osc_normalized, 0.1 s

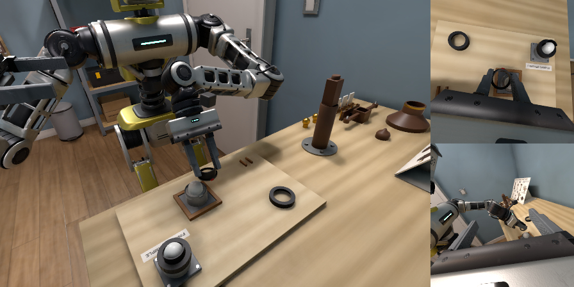R 361 -247 1151, 18 98 -7, 98 -19 -12, 110. L 461 -33 926, 56 -3 -83, -5 -100 0, 38. Base. Camera 812 -201 1244, -73 40 -55, 51 86 -5

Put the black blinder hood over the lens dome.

[0.000, 0.000, 0.000, 0.000, 0.000, 0.000, -1.00, -0.011, -0.058, -0.005, 0.002, -0.014, 0.044, 0.42, 0.000, 0.000, 0.000]
